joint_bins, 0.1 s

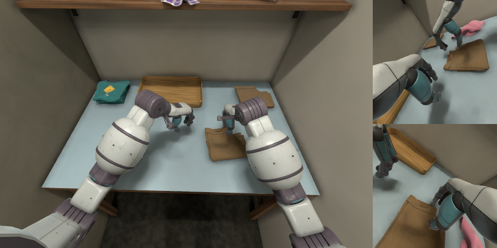R joints 25 20 -20 113 12 -85 23, 639 -153 892, -2 0 -100, 100 6 -2, 56, tips 21 20 153, 30 96 155, 6 98 155. L joints 27 20 -23 112 34 -79 -9, 613 59 907, 4 -3 -100, -74 67 -5, 39, tips 21 -28 153, 30 -87 155, 6 -88 155. Torso joints 554. Base. Camera 124 6 1528, 63 5 -78, 8 -100 0

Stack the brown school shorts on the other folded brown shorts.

123 131 131 134 126 129 132 109 128 126 128 128 129 128 128 128 128 125 125 125 131 121 128 133 85 128 128 128 128 128 128 128 129 128 128 128 128 128
